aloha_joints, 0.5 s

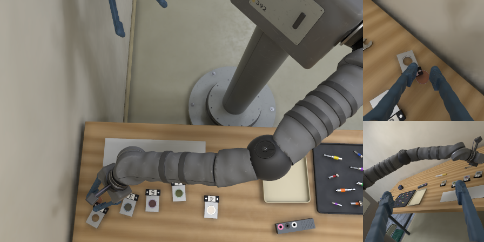R joints 1 26 36 129 -98 110 -51, 361 -245 302, 28 96 -7, 87 -29 -39, 124. L joints 87 2 -117 53 -127 46 51, 797 -9 50, 65 -11 -75, -18 -98 -1, 26. Camera 599 152 1013, -17 -16 -97, -73 69 1
[1.516, 0.043, -2.041, 0.921, -2.224, 0.796, 0.893, 0.21, 0.023, 0.452, 0.632, 2.258, -1.715, 1.925, -0.887, 1.00]

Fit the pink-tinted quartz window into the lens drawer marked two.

[1.421, -0.005, -1.991, 0.647, -2.153, 0.675, 0.759, 0.18, 0.023, 0.452, 0.632, 2.258, -1.714, 1.925, -0.887, 1.00]
